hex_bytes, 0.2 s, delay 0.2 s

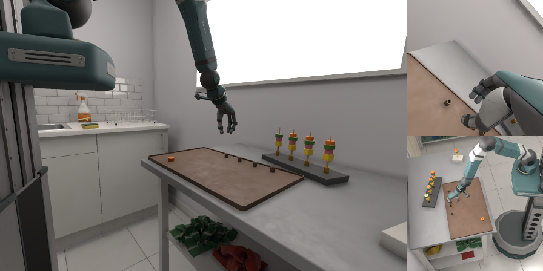R 100 113 833, 0 100 0, 77 0 64, 33, tips 15 23 124, 24 71 125, 7 71 125. Base. Camera 257, 0 16 99, 100 -2 0

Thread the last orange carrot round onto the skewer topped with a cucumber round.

9516288C4802807755A78800800800800800800800800800800800800
